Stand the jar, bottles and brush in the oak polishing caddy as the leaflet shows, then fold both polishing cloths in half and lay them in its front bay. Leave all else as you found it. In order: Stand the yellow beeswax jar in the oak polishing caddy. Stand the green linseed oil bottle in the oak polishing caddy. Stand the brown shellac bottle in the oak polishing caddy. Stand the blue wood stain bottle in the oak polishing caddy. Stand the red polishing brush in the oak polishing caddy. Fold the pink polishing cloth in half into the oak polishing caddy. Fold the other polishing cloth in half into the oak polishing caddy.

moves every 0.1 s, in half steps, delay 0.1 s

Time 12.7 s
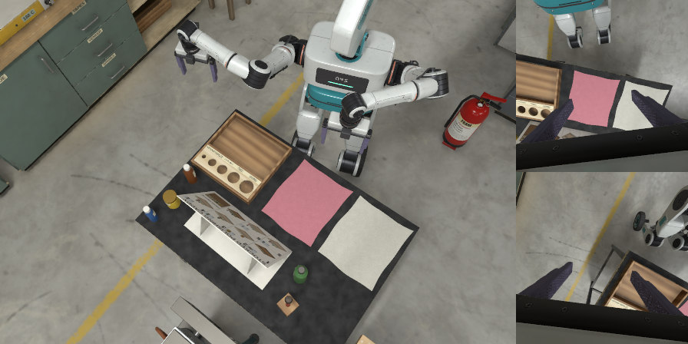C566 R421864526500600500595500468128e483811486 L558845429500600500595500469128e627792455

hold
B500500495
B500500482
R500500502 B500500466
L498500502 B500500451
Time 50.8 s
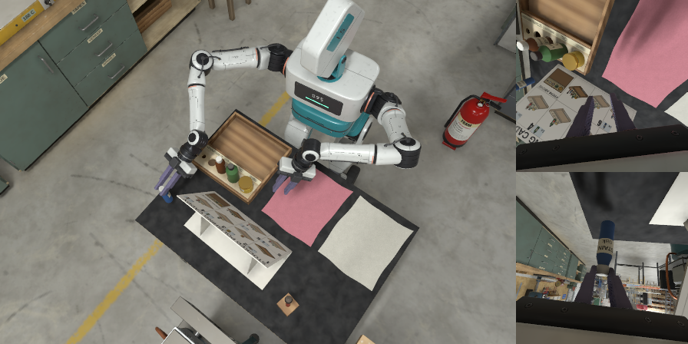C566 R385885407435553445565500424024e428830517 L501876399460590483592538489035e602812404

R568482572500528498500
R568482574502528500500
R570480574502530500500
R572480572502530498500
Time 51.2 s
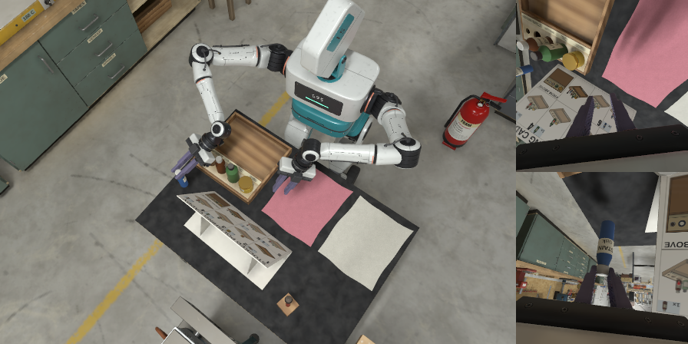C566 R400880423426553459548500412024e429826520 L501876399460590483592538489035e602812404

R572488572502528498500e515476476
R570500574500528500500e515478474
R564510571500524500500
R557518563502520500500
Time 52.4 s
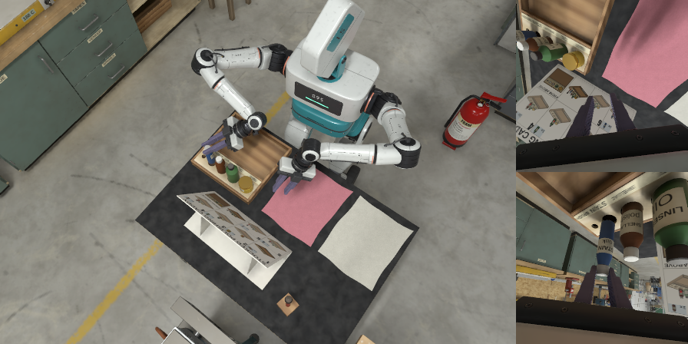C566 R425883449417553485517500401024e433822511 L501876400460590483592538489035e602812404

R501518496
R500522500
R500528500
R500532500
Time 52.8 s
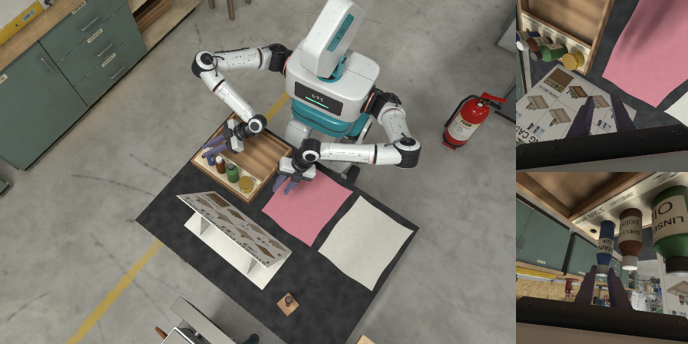C566 R425888449417553485517500401024e433824509 L501876400460590483592538489035e602812404

R500530500
R500524500
R500514500
hold
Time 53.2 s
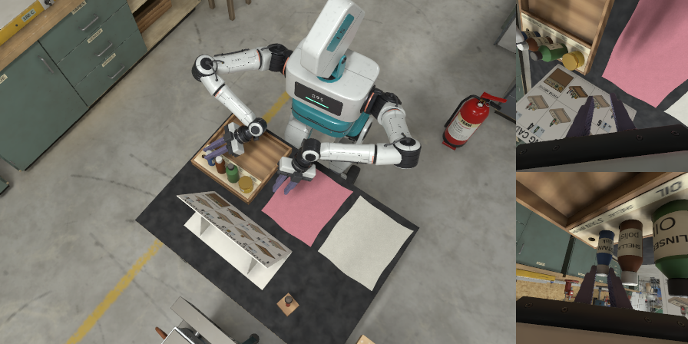C566 R425893449416553485517500401024e433827507 L501876400460590483592538489035e602812404

hold
R500502500500500500511
hold
hold
hold
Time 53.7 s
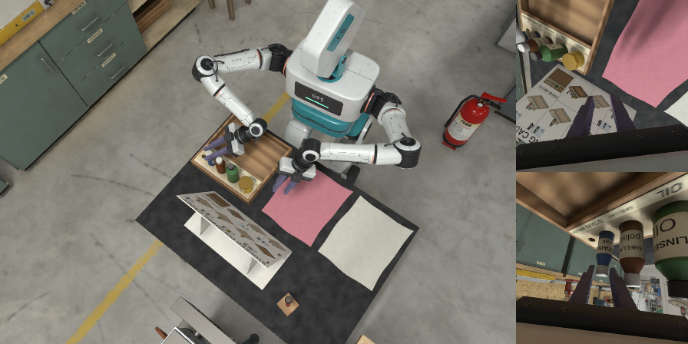C566 R425894449416553485517500401035e433828507 L501876399460590483592538489035e602812404

R506496501 L507498497500500500512
R514490503 L520494489498500500500
R528482503e510476490 L542490479496498499500
R541474508e526454480 L567484468494496497500
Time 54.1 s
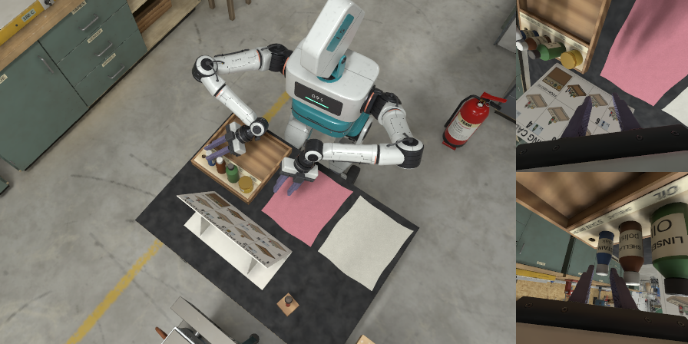C566 R428892449416553485517500402035e433827506 L504875398461590482592538489047e604812404

R543466512500500500500e533440484 L583480456493496495500
R534458516e529442499 L592478454493496495500
R518450513e525440517 L594478452493494495500
R498440502e517448530 L594478452491492492500
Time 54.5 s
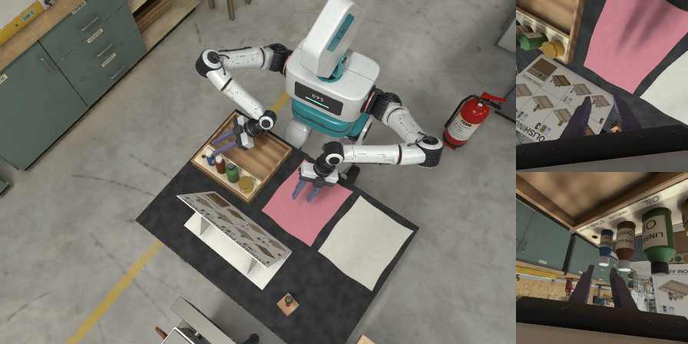C566 R436884452417553485518500402035e439816504 L523871388464590476593535490047e620813405

R489446494 L597476451489494492500
R490464490 L596476453489494492500
R494480491 L595478450489492492500e559518523
R497492495 L595478450490492490500e553516524
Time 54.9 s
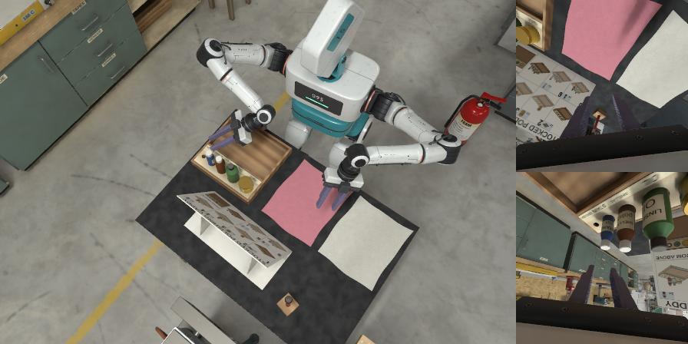C566 R434874450417553485517500402035e441808509 L544866377469589467595530493047e637817409

L595476450490492490500e551522522
L597476451489492492500e547526521
L597476451487492492500e543526522
L595476448488490490500
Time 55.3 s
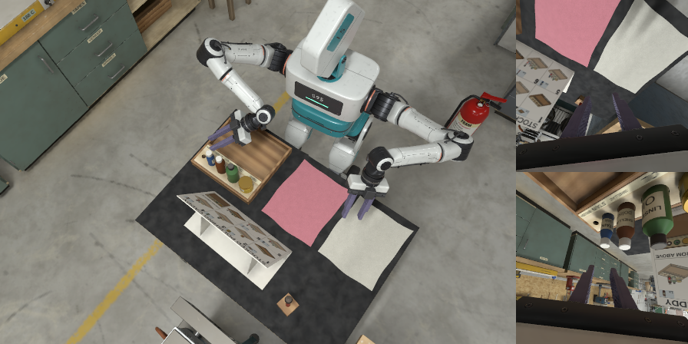C566 R434873450417553485517500402035e442808509 L566860366477588458597524496047e649822414

L595476448488490490500
L597474449487490492500
L597474449487490492500
L595474450486492489500
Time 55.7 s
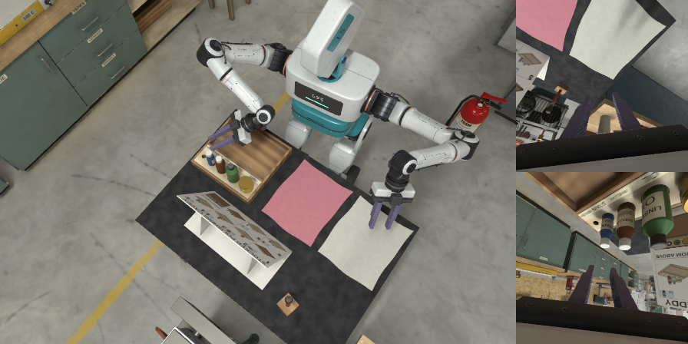C566 R434873450417553485517500402035e442808509 L587855355485585449598518501047e657830419

L595474450486492489500
L597474451487490492500
L597474451487490492500
L595474450487492492500
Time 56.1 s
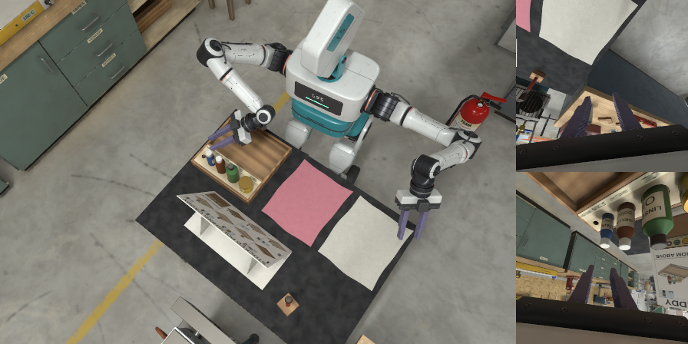C566 R434873450417553485517500402035e442808509 L609849343494580440599512505047e662836422

L595474450487492492500
L597474451487492492500
L597474451487492492500
L594474452487492492500
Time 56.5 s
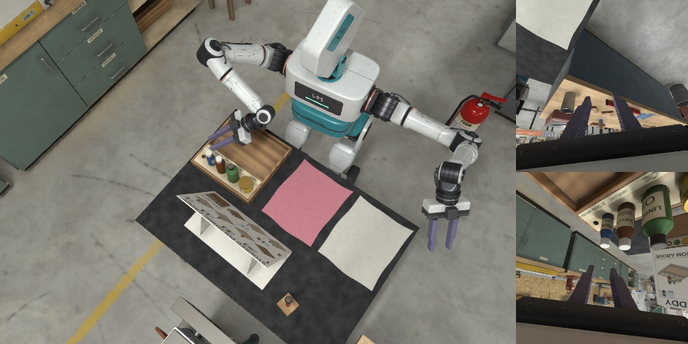C566 R434873450417553485517500402035e442808509 L630844332502575433599507510047e665840424

L594476452487492492500
L595474450487492492500
L592474452489492492500
L588474455491494494500
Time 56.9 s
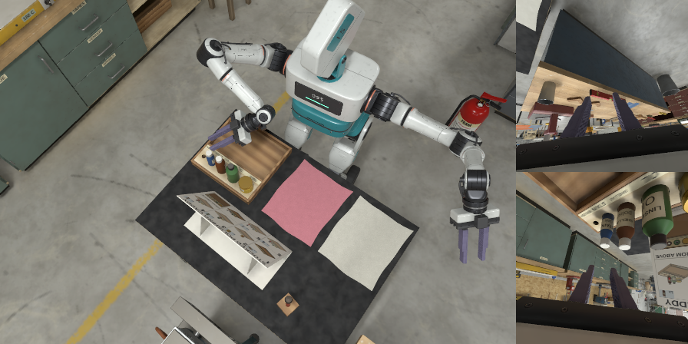C566 R434873450417553485517500402035e442808509 L652838321510569428599502515047e665841424

L572478464491494496500e496482497
L547486474492496497500
L525488484
hold
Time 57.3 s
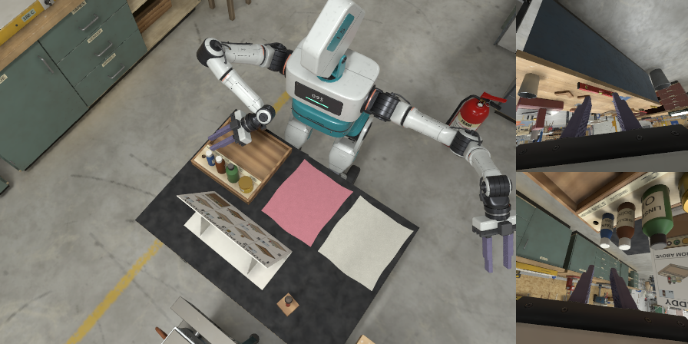C566 R434873450417553485517500402035e442808509 L666835314513565425598500518047e664837424

hold
hold
hold
B503500495
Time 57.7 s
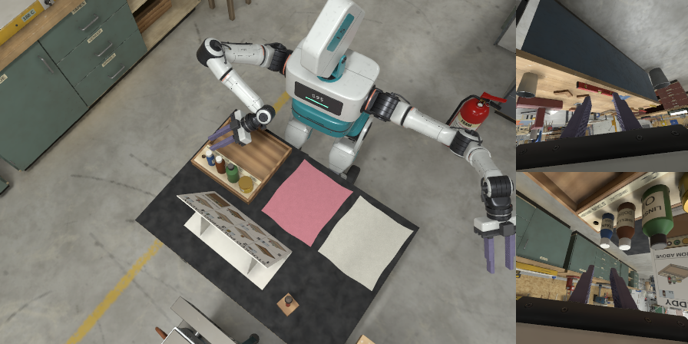C566 R434873450417553485517500402035e442808509 L666834314514564425598500518047e664837424

L500500500 B511500482
B520499468
L493502495 B523499464
B517500474
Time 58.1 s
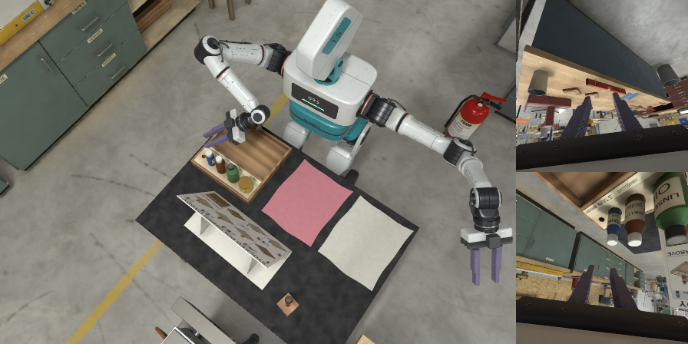C566 R426873454416553491511500401035e439808512 L649834302508564424599500511047e656837414

R502498502 B506500489
L509498506 B498500493
L505498505 B495500486
B494500476
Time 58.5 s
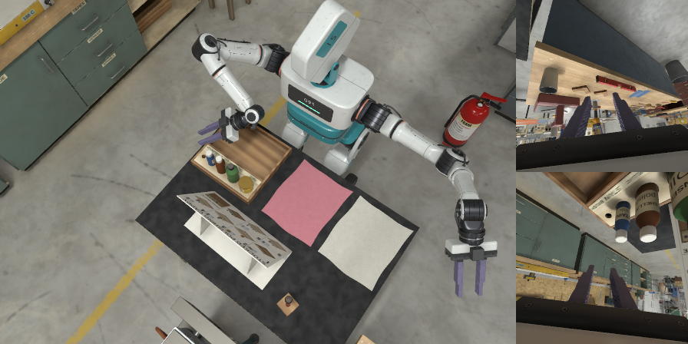C566 R423873458415553495506500400035e437808515 L638834296505564424600500507047e648837406

L496500497 B493500467
L498500500 B491500458
R500500502 L498500500 B489501450
B487501444
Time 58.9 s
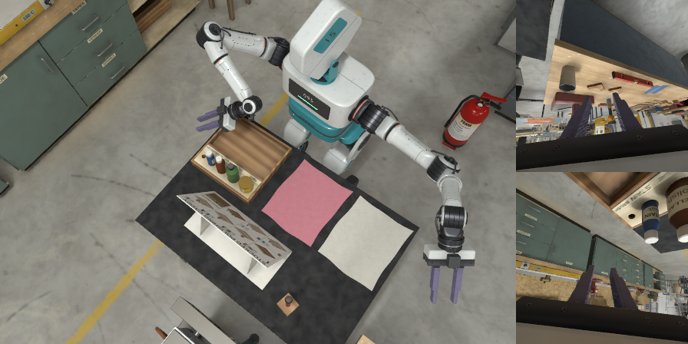C566 R420873476415553504495500400035e440808529 L615834291496564423600500495047e640837399

L498498500 B486501438
B485501433
R500500502 L498500502 B484501429
B484501425
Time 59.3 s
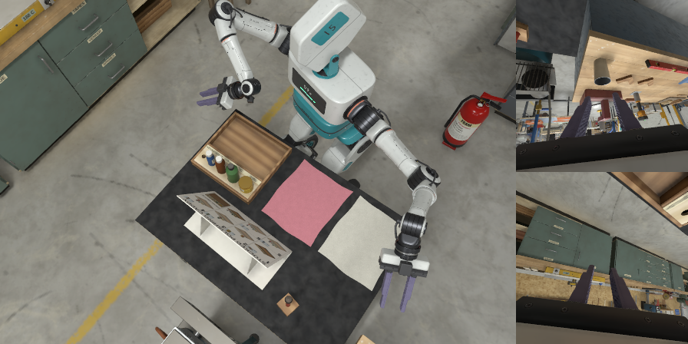C566 R421873508418553521475500403035e451808555 L575834287481564426597500476047e622837389

B483501422
B482501421
B482501421
L500498500 B483502422
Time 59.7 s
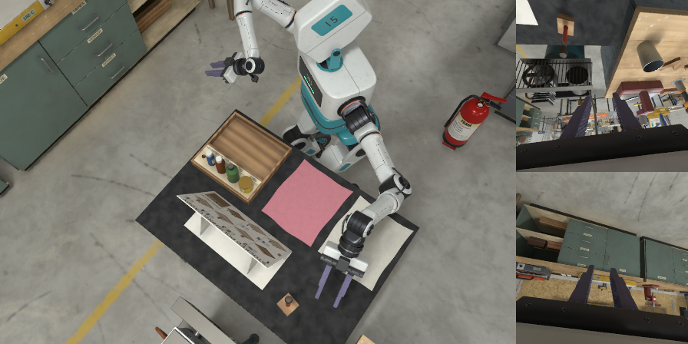C566 R431873546425553540452500412035e471808584 L527834295464564432588500453047e597837382

B483502424
B484501427
L502500500 B485501430
B485501435
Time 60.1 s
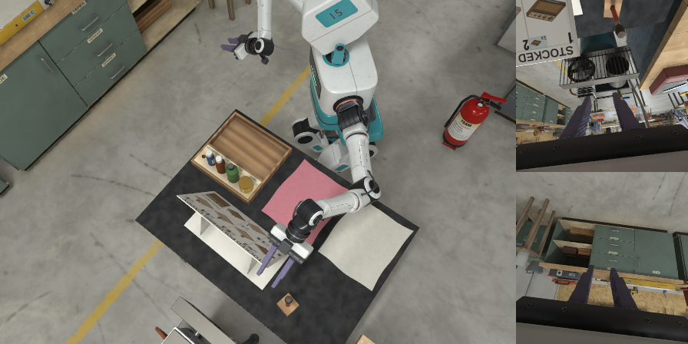C566 R449873579437553556433500425035e497808607 L483834312449564443575500434047e572837381

B486500441
L502500498 B488500448
B490501455
R498500498 L500500498 B492501462
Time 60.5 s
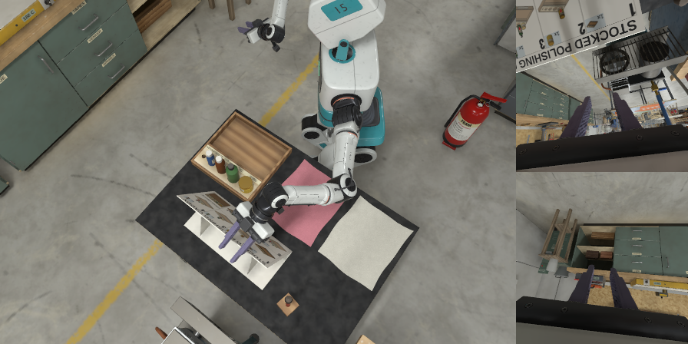C566 R467873601448553567421500439035e521808621 L454834332440564452562500422047e552837384

L502500498 B494500470
L502500500 B496500479
R498500500 B497500489
L503502496500500500500 B499500500
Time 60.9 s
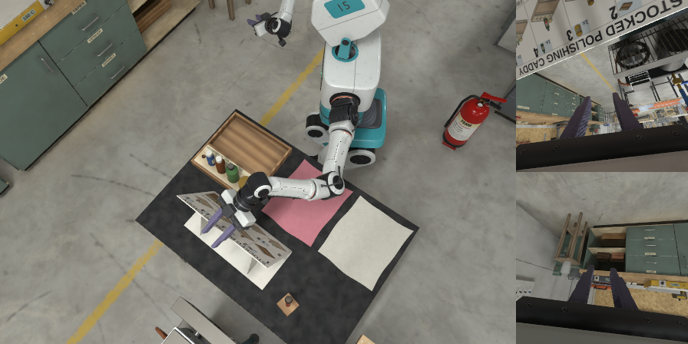C566 R477873610454553571416500445035e534808625 L442834343436564458555500417047e542837387

B499500514
B497500530
R501500496 L503500496 B495500546
R501498496 L505500495 B493499557
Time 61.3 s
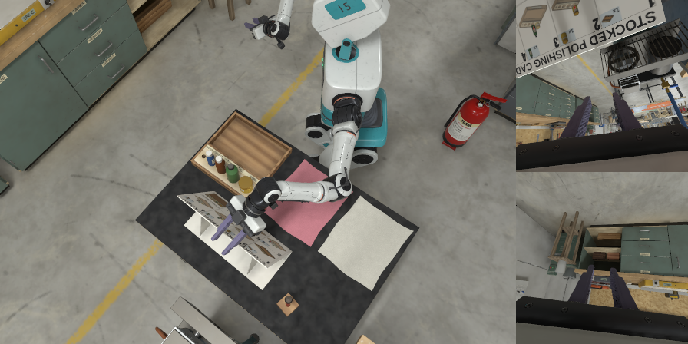C566 R472874603449553568420500440035e530808623 L454834334439564453560500420047e549837386

R498498498 B493499562
L502498500 B494500560
B494500554
B495500543
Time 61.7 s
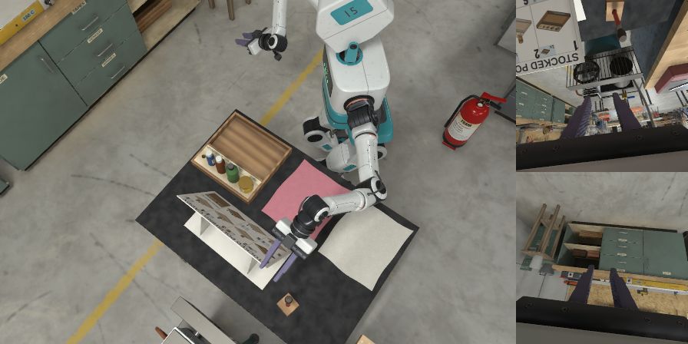C566 R461873579438553557432500427035e515808611 L495834312448564443574500433047e577837381

L500500502 B497500527
R500502502 L495500503
R499502504 L491500502
hold
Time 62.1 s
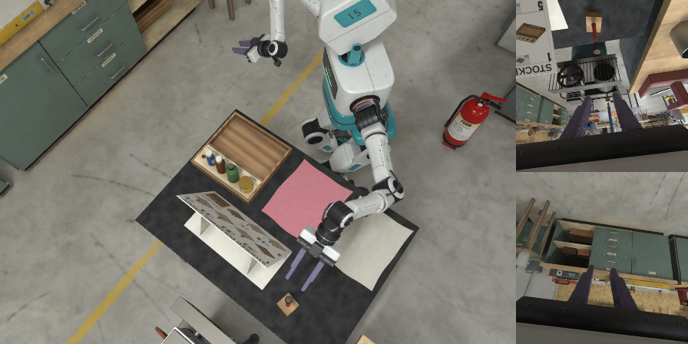C566 R459873571434553553437500422035e508808604 L510834307452564440578500438047e591838381

hold
L502502498
hold
hold
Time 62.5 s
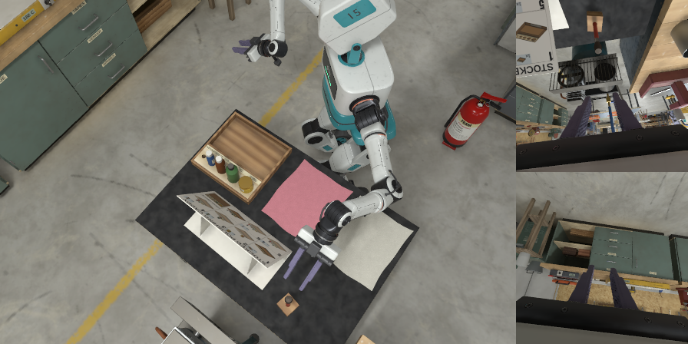C566 R459873571434553553437500422035e508808604 L509834307453564440578500438047e590837381

L500502500
L502514500
L506532503502500498500
L509560506
L513586508505500497500
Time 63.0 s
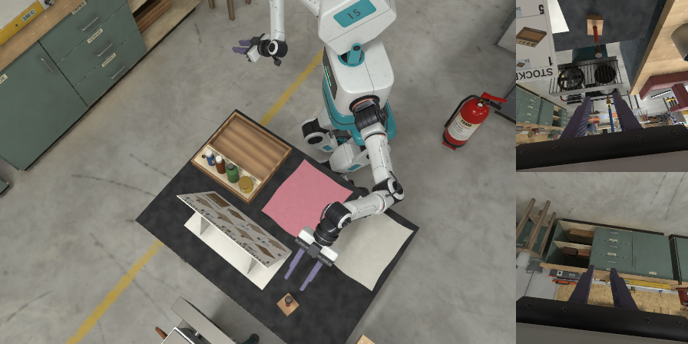C566 R459873571434553553437500422035e508808604 L510839307453565440578500438047e591839380

L517600507507500495500
L515604507507500495500
L508606503507500493500
L496606497509500494500
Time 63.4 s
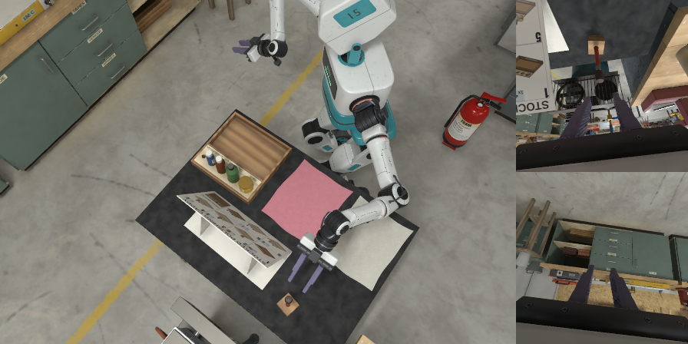C566 R459873571434553553437500422035e508808604 L513862309456569443579500439047e599851381

L487600492509500496500
L484588489507500497500
L484564489
L488538490502502498500
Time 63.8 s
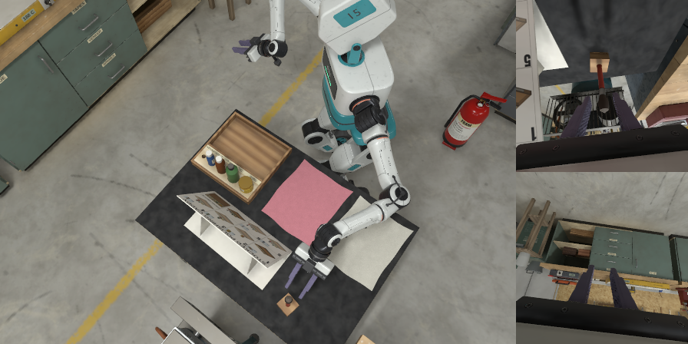C566 R459873571434553553437500422035e508808604 L510883307459574447579500439047e600853381

L495516495
L498502498
hold
hold
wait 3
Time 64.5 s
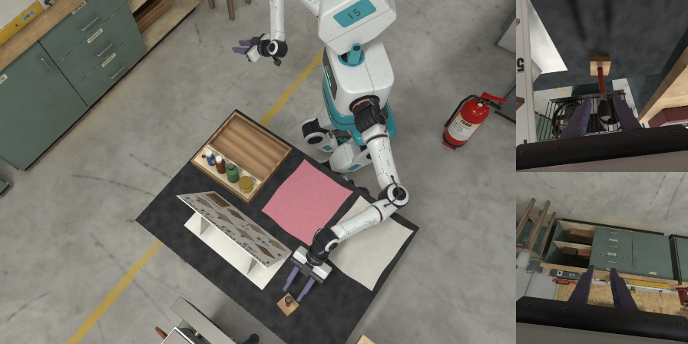C566 R459873571434553553437500422035e508808604 L509886306458574448579500438047e599852381

L498500502
hold
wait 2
L498510491
L491522482
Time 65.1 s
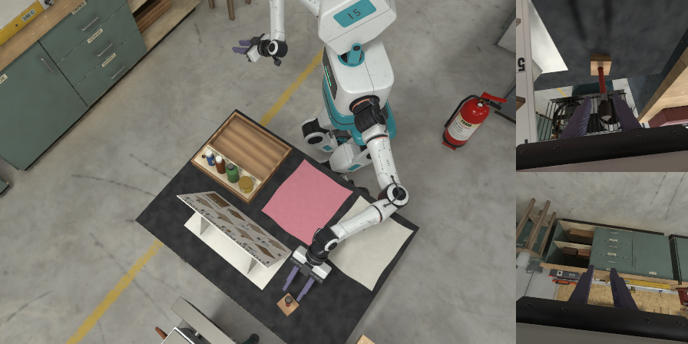C566 R459873571434553553437500422035e508808604 L509886306458574448579500438047e599852381

L486534475
L483538472
L486530479
L490520486498500500460
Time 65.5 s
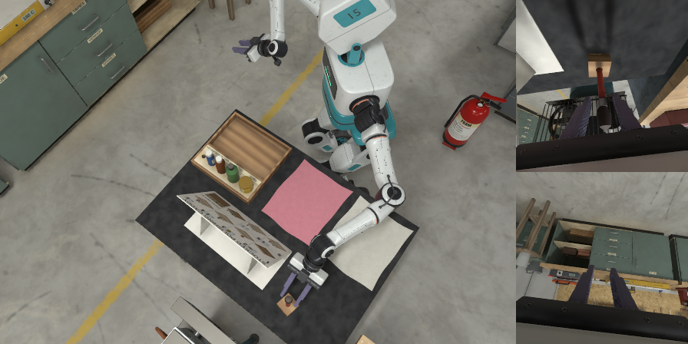C566 R459873571434553553437500422035e508808604 L506893301458574448579500438047e595849380

L496512491498500500460
L495504495500500500460
L498502498
L500502500500500500460
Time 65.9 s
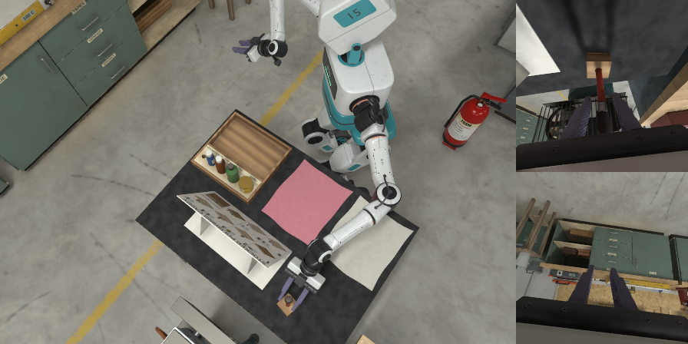C566 R459873571434553553437500422035e508808604 L504896299459574447579500438044e592848380

L502500500500500500478
hold
L500500500
hold
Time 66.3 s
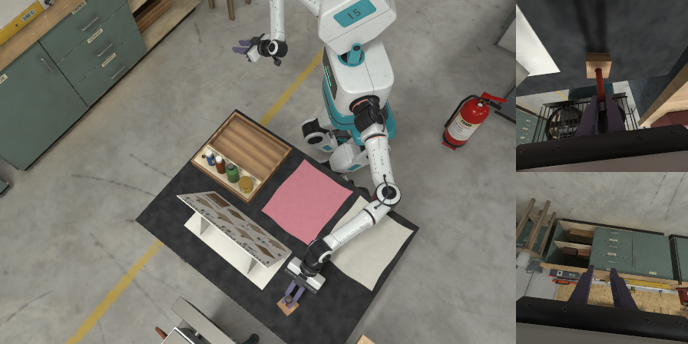C566 R459873571434553553437500422035e508808604 L504896299459574447579500438016e592848380

hold
L500486500
L500470500
L500458502
L499448504
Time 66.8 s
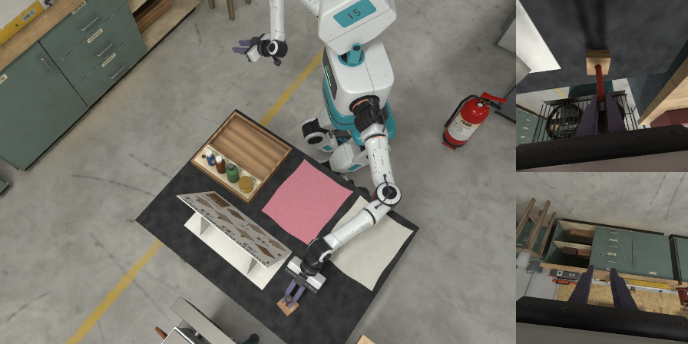C566 R459873571434553553437500422035e508808604 L504892299459574447579500438016e592847380

L502432513
L503420527
L504416543
L504414558
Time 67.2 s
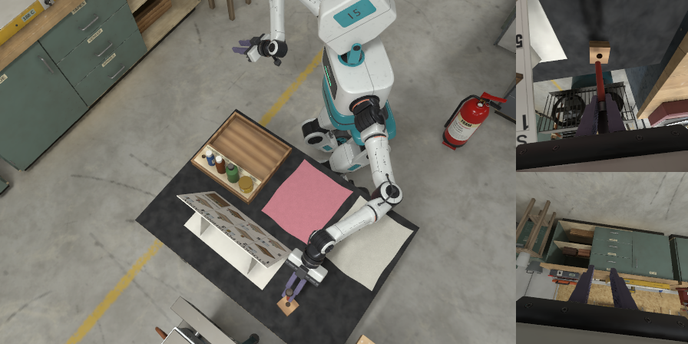C566 R459873571434553553437500422035e508808604 L505876303458574447578500438016e592846380

L502418567
L497422573
L490426575
L482428578
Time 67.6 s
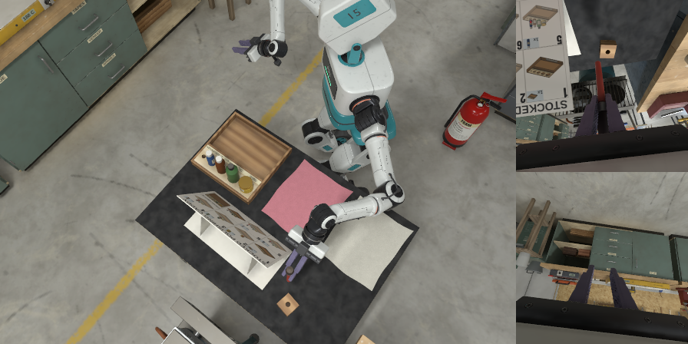C566 R459873571434553553437500422035e508808604 L505857318458574447579500438016e593845380

L473432580e479458504
L465438581e471454505
L455444579e464452508
L441458575
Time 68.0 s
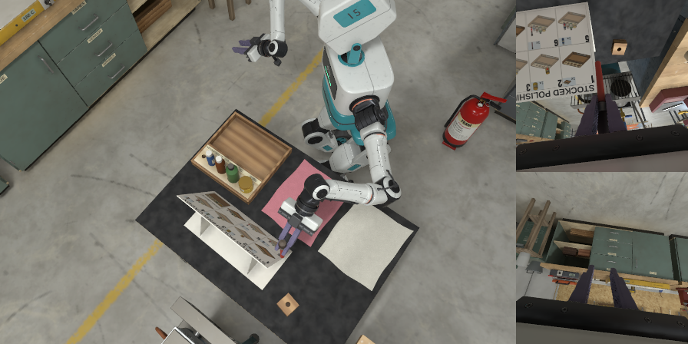C566 R459873571434553553437500422035e508808604 L499842336459574447579500438016e588837381

L428462570
L419470564
L414480559
L410488557
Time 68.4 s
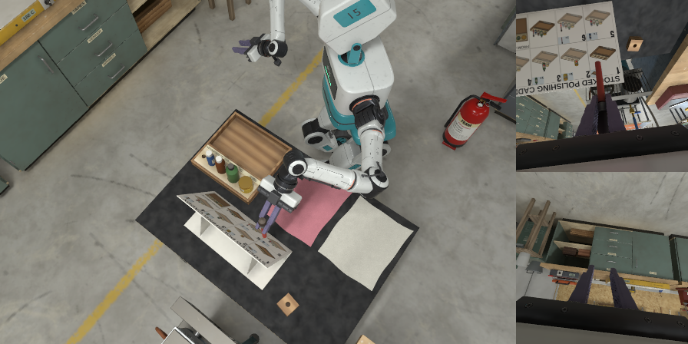C566 R459873571434553553437500422035e508808604 L482835351459575447579499438016e576825385

L407496554
L405502552
L405508552e429474546
L407512552
